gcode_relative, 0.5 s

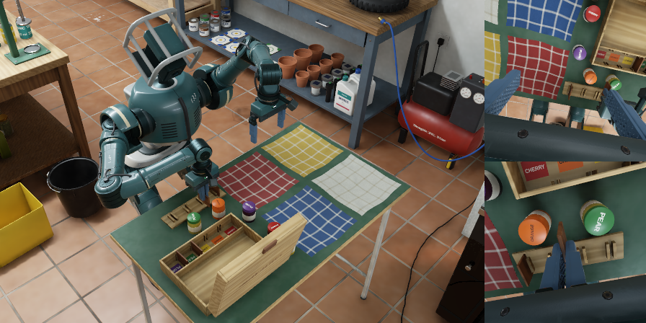R 382 -115 130, -1 1 -100, 1 -100 -2, 4. L 499 68 381, 0 0 -100, 0 -100 0, 110. Base. Camera 1367 -840 1333, -56 51 -65, 68 73 0

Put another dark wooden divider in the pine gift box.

T1 G91 G1 X61.4 Y-35.7 Z-0.5 A0.0 B0.0 C0.0 S0.0
